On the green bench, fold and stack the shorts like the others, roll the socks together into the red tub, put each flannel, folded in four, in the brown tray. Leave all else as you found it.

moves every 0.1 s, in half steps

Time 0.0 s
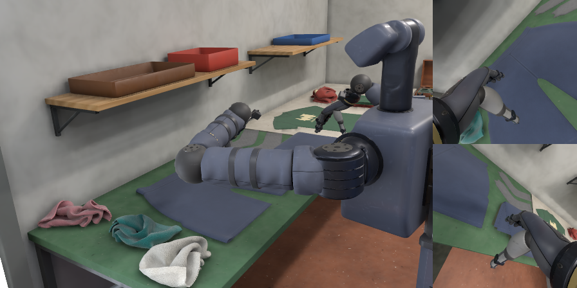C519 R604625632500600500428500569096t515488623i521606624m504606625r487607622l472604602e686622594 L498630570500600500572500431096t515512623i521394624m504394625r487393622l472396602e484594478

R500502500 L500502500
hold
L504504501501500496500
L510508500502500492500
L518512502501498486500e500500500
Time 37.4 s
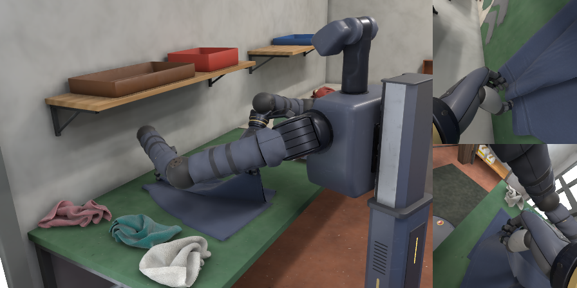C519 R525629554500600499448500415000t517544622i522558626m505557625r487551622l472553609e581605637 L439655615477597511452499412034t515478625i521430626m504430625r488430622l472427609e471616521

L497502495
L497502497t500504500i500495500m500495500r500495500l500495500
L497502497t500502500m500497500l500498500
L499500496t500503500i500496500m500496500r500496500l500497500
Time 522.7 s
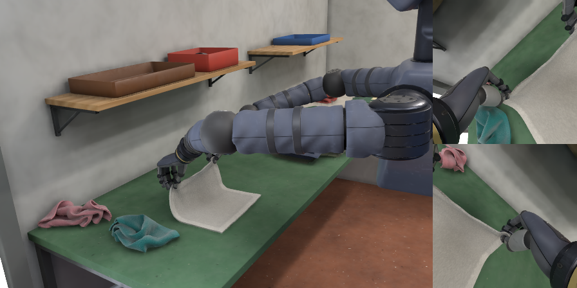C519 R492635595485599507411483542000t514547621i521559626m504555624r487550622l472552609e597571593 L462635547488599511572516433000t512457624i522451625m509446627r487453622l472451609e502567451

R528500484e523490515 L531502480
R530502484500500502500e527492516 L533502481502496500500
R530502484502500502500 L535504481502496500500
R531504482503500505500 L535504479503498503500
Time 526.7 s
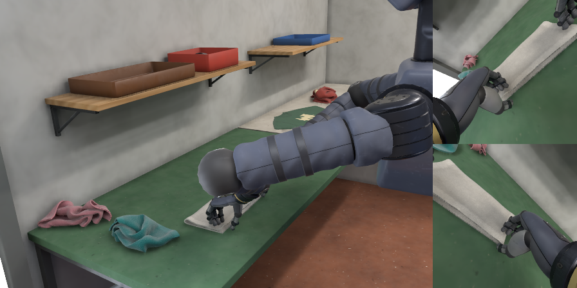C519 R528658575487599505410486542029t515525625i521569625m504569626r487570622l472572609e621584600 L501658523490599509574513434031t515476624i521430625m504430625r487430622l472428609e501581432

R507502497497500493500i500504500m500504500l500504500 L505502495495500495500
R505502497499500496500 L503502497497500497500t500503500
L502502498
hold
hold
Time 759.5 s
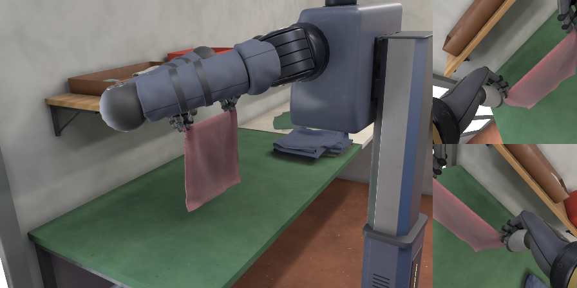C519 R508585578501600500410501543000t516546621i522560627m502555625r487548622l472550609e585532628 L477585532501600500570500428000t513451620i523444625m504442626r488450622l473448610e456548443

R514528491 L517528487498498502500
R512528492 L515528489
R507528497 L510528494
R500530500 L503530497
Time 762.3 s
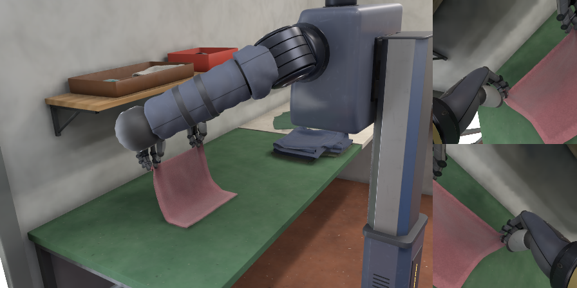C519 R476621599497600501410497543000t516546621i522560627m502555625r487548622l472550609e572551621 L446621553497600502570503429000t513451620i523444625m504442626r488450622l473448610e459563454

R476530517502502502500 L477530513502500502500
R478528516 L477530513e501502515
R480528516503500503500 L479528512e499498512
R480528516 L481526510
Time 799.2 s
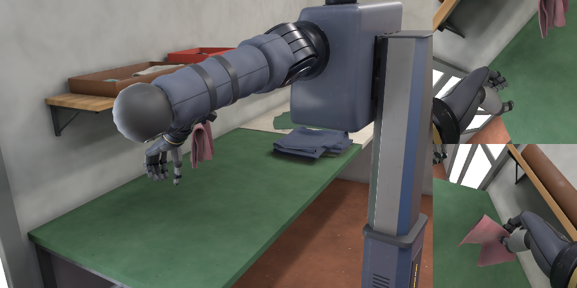C519 R480598583479598506403480484004t518543622i521563627m505560626r487552622l473554609e579532626 L465611504500600500568500426037t515479624i521427625m504427625r487427622l473425609e472543407

Re522562503
hold
hold
hold
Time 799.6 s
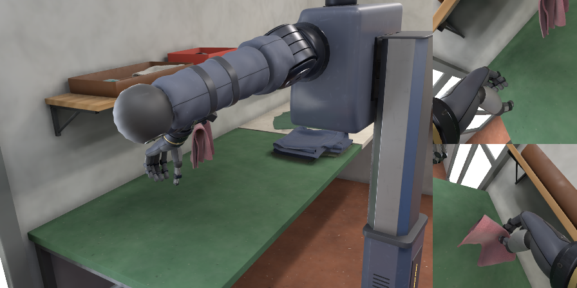C519 R480598583479598506403480484004t518543622i521563627m505560626r487552622l473554609e581541626 L465611504500600500568500426037t515479624i521427625m504427625r487427622l473425609e472544407

hold
hold
hold
hold
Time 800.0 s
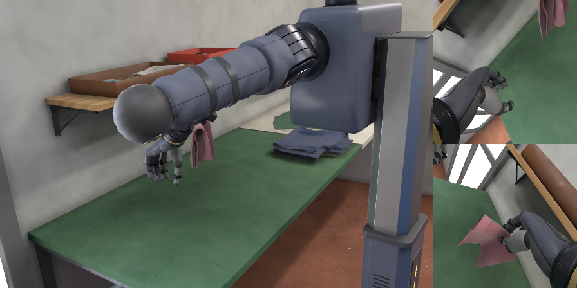C519 R480598583479598506403480484004t518543622i521563627m505560626r487552622l473554609e581541626 L465611504500600500568500426037t515479624i521427625m504427625r487427622l473425609e472544407

hold
hold
hold
B500500501
B500500510
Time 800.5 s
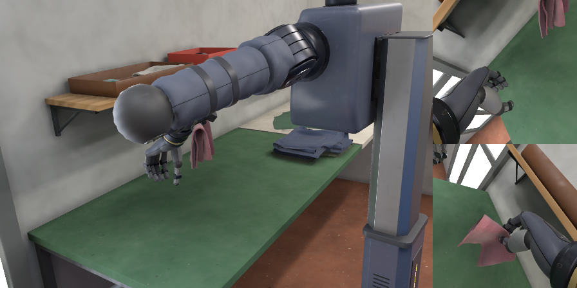C519 R480598583479598506403480484004t518543622i521563627m505560626r487552622l473554609e581541626 L465611504500600500568500427037t515479624i521427625m504427625r487427622l473425609e472544407

B500500527
B500500545
R497502493 L499502494 B500500557
B500500562
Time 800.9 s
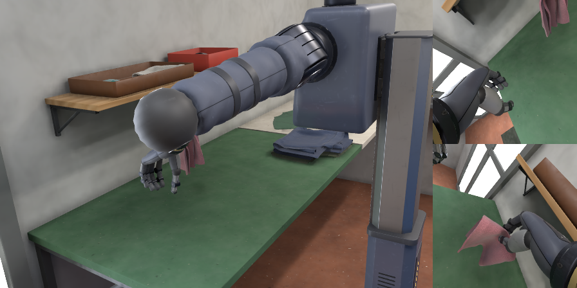C519 R469598568478598503406480471003t519543622i521563627m505560626r487552622l473554609e566541625 L464611487500600500577500437037t515479624i521427625m504427625r487427622l473425609e483543395

B500500558
B500500546
B500500529
R503502507 L501502504 B500500512
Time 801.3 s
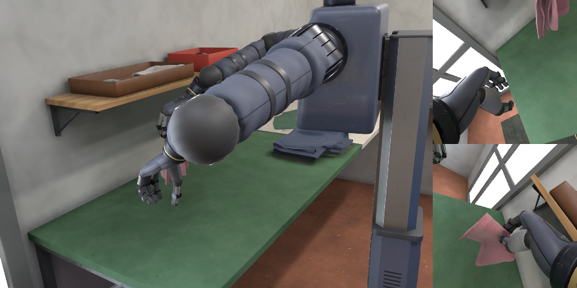C519 R460598553478598500411480460003t519543622i521563627m505560626r487552622l473554609e547541621 L466611472500600500584500446037t515479624i521427625m504427625r487427622l473425609e498543382

L499502506
hold
hold
hold
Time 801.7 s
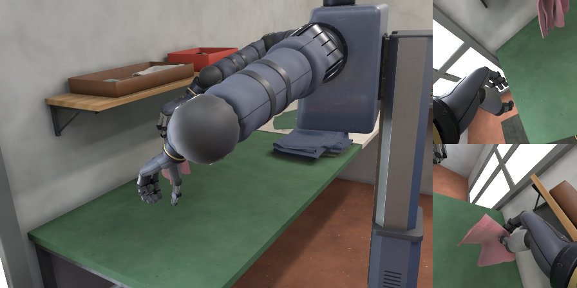C519 R461598554478598500411480460003t519543622i521563627m505560626r487552622l473554609e547541621 L466611473500600500584500446037t515479624i521427625m504427625r487427622l473425609e498544382

hold
hold
R507488504498506498500
R513474505499514496500
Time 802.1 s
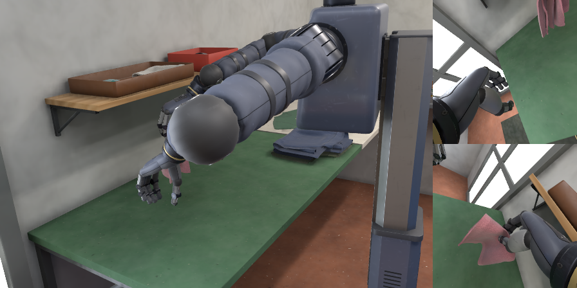C519 R462596554479598500409481463003t519543622i521563627m505560626r487552622l473554609e548541622 L466611473500600500584500446037t515479624i521427625m504427625r487427622l473425609e498544382

R517464506497518495500
R517464506497518493500
R517462508497518493500
R517460508497518493500
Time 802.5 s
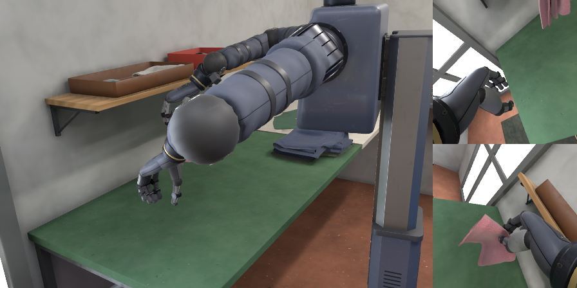C519 R465588556483599501404484476004t519543622i521563627m505560626r487552622l473554609e549537623 L466611473500600500584500446037t515479624i521427625m504427625r487427622l473425609e498544382

R517460508498520491500
R517456508498522491500
R519454508498522491500i498470487e500460500 Le500494498
R519450508498522491500e500454500
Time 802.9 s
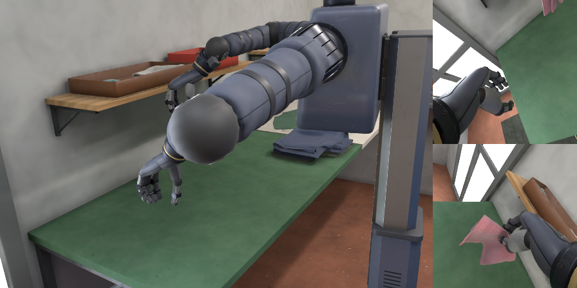C519 R469578558489599501401489492004t518542622i522563627m505560626r487552622l473554609e549532623 L466611473500600500584500446037t515479624i521427625m504427625r487427622l473425609e497543382

R516448510497524493500
R516446512497524493500
R516444512497524493500
R516442512499522496500
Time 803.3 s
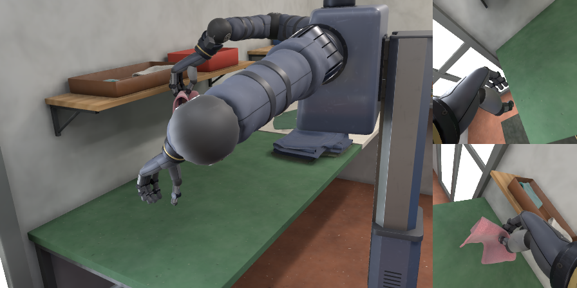C519 R473566560494600500401494510004t518542623i522563627m505560627r487552622l473554609e549524623 L466611473500600500584500446037t515479624i521427625m504427625r487427622l473425609e498544382

R516442510500522498500
R514440509500522498500
R514440511500522498500e500452492
R512442511500522498500
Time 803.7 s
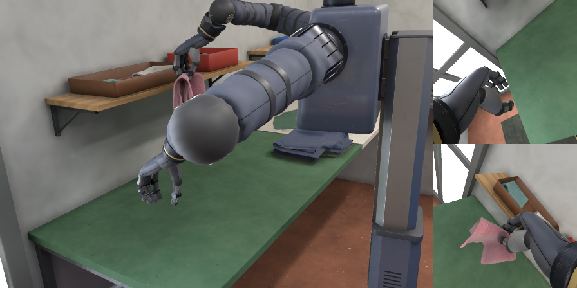C519 R476552563494600501403494526004t517542623i523562627m505561627r487552622l473554609e550516622 L466611473500600500584500446037t515479624i521427625m504427625r487427622l473425609e497543382

R512446511498522498500
R510450510499520496500
R508452512500518498500
R506454512500516500500l500499500
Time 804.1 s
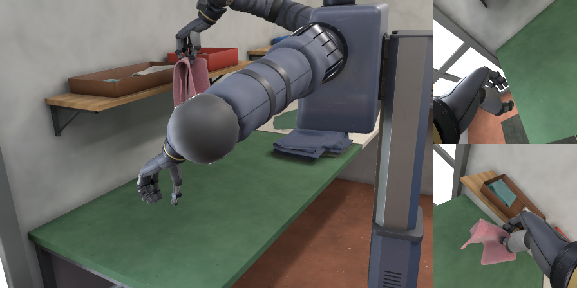C519 R478543565496600501408496538004t517542623i523562627m505561627r487552622l473554609e549510620 L466611473500600500584500446037t515479624i521427625m504427625r487427622l473425609e497543382

R501458513502514500500
R498460516502512500500
R494462519502512502500
R489466520502512502500
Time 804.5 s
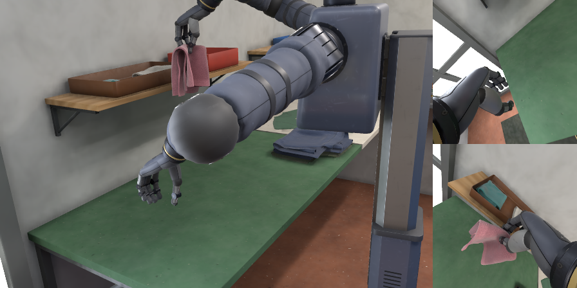C519 R478533568495600502412495546004t516542623i523562627m505561627r487552622l473553609e550505619 L466611473500600500584500446037t515479624i521427625m504427625r487427622l473425609e497543382

R487468520502510502500e502474490
R488472518502510502500
R493482511
hold
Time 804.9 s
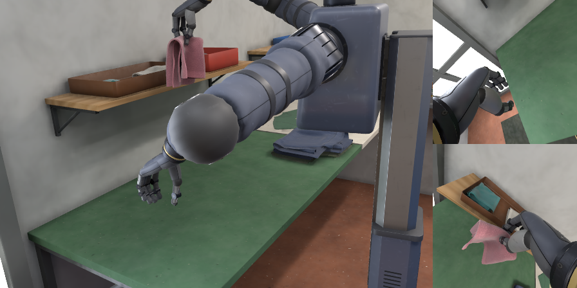C519 R475527571494600504415493552004t516542623i523562627m505561627r487552622l473553609e550502618 L466611473500600500584500446037t515479624i521427625m504427625r487427622l473425609e497543382

hold
hold
hold
hold
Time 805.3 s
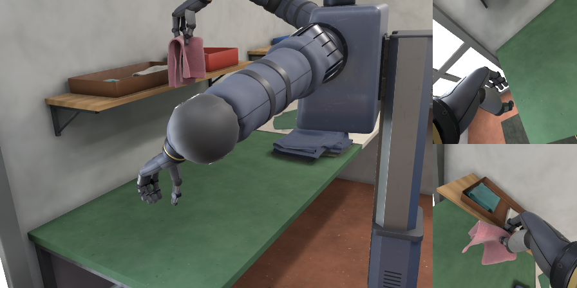C519 R475527572494600504415493552004t516542623i523562627m505561627r487552622l473553609e550502618 L466611473500600500584500446037t515479624i521427625m504427625r487427622l473425609e497543382

R500502498
hold
hold
hold
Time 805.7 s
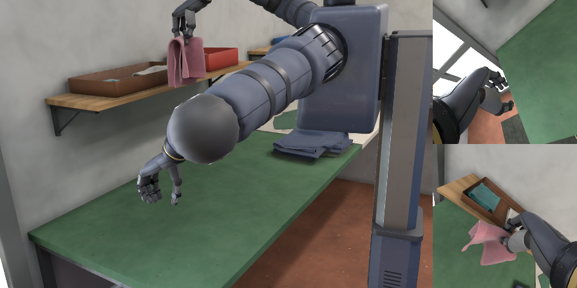C519 R475527571494600504415493552004t516542623i523562627m505561627r487552622l473553609e550502617 L466611473500600500584500446037t515479624i521427625m504427625r487427622l473425609e497543382

hold
hold
hold
R490504506
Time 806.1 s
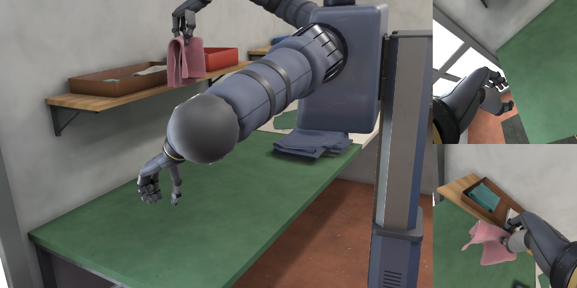C519 R475527571494600504415493552004t516542623i523562627m505561627r487552622l473553609e550502617 L466611473500600500584500446037t515479624i521427625m504427625r487427622l473425609e497543382

R481504512
R478504518502502502500
R478504518
R476504517
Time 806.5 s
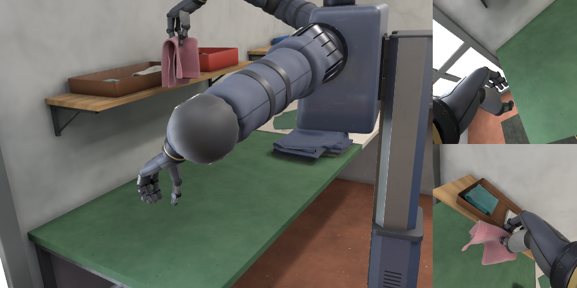C519 R470528575493600504415492553004t516542622i523562627m505561627r487552622l473553609e549503617 L466611473500600500584500446037t515479624i521427625m504427625r487427622l473425609e497543382

R476504515502502502500
R476506517
R476508517502502502500
R473508519
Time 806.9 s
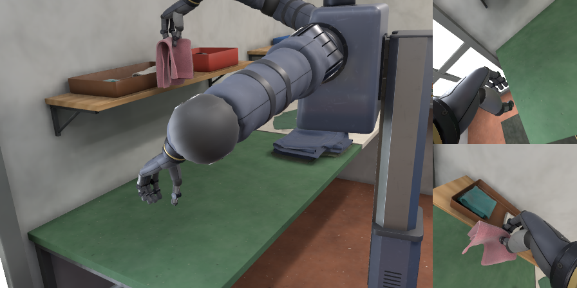C519 R465529578492600505416490554004t516542622i523562627m505561627r487552622l473553609e547504617 L466611473500600500584500446037t515479624i521427625m504427625r487427622l473425609e497543382

R471508518502500502500
R471508520
R471510520502502502500e493498494
R471514520e493498494
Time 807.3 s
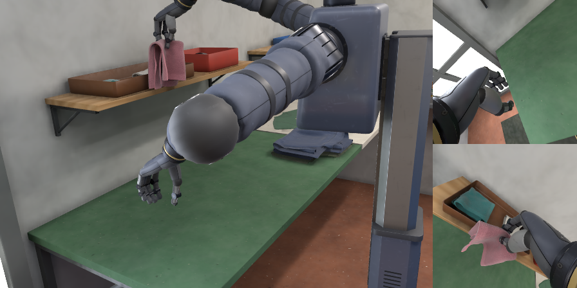C519 R458530583491599506417489554004t516542622i523562627m505562627r487552622l473553609e545505616 L466611473500600500584500446037t515479624i521427625m504427625r487427622l473425609e497543382

R469516520
R469518522502500502500
R468518524
R466518523502502502500
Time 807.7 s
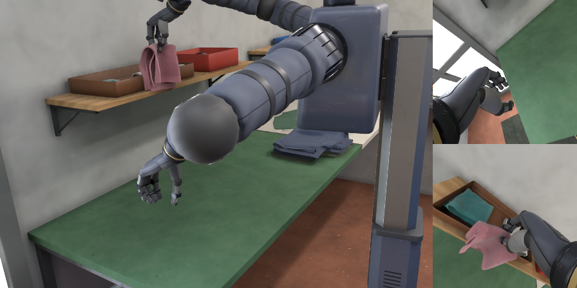C519 R451533588490599507417488554004t516542622i523562627m505562627r487552622l473553609e543508615 L466611473500600500584500446037t515479624i521427625m504427625r487427622l473425609e497543382

R466520523
R466520523502502502500
R466518523501500504500
R467518521501500504500
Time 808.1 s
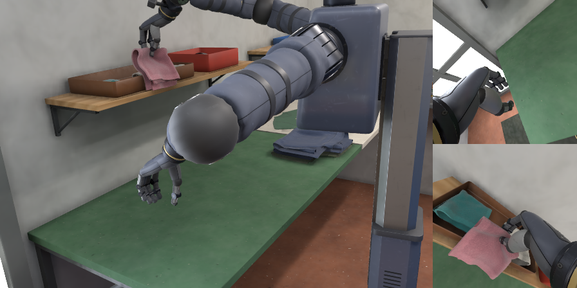C519 R443537592488599508417486554004t516542622i523562627m505562627r487552622l473553609e540510614 L466611473500600500584500446037t515479624i521427625m504427625r487427622l473425609e497543382

R466518523e490502492
R466518523503500503500
R469518522503500503500
R469520522501500504500
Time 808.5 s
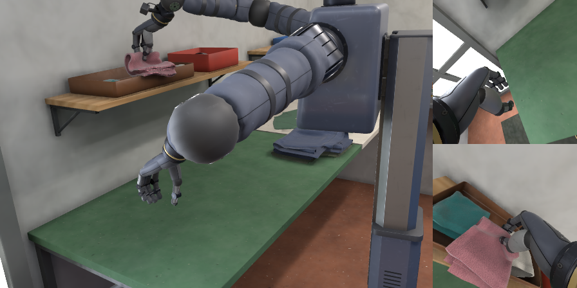C519 R436541597487599509418484554004t516542622i523562627m505562627r487552622l473553609e537512612 L466611473500600500584500446037t515479624i521427625m504427625r487427622l473425609e497543382

R469518522501500504500
R471516520
R471516518502502502500
R473516519503502505500
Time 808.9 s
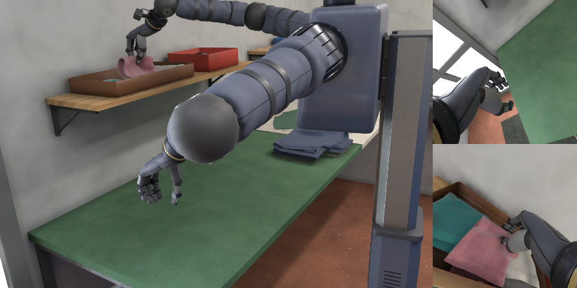C519 R430544602485598510418482555004t516542622i523562627m505562627r487552622l473553609e534515610 L466611473500600500584500446037t515479624i521427625m504427625r487427622l473425609e497543382

R473516519
R476516517502500502500
R476516517502500502500t506537477
R476516515
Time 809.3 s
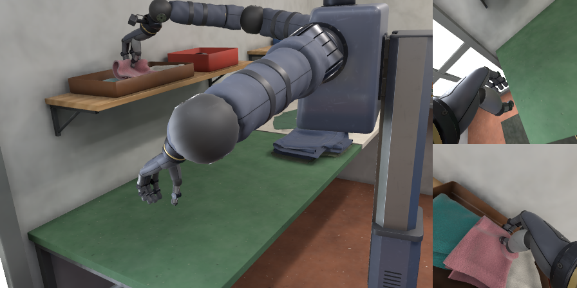C519 R425547605484598511418480554004t516543622i523562627m505562627r487552622l473553609e531517607 L466611473500600500584500446037t515479624i521427625m504427625r487427622l473425609e497543382

R478514516502500502500
R480514514502500502500r501499500
R480516514501500504500
R480516514m499482491e490498488
